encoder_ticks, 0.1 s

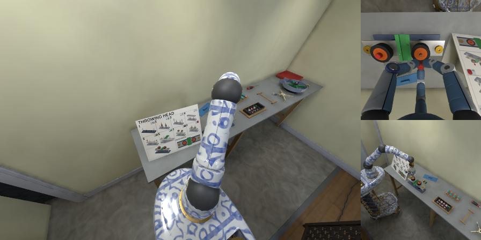R joints 46 41 -6 80 5 60 -113, 413 -415 185, 1 1 -100, 50 86 1, 11, tips 0 -13 146, 11 6 146, -14 8 146. Torso joints 580. Base. Camera 10 113 803, 59 -32 -74, -48 -88 0
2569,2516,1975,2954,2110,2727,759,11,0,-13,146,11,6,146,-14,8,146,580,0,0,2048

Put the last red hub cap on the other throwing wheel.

2568,2524,1977,2971,2110,2698,760,0,0,-7,143,3,2,142,-5,3,142,580,0,0,2048
